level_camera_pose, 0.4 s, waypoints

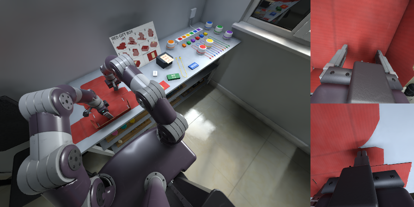R -310 677 533, -8 99 12, 79 0 61, 3. L -339 694 332, 8 100 6, 61 0 -79, 85. Base. Camera 710, 0 86 50, 100 0 0
R422669383492599512579500561003 L415673333508600506561500421085 B500500500

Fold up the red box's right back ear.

R428669384490599505579505561043 L415675333508599506561500421086
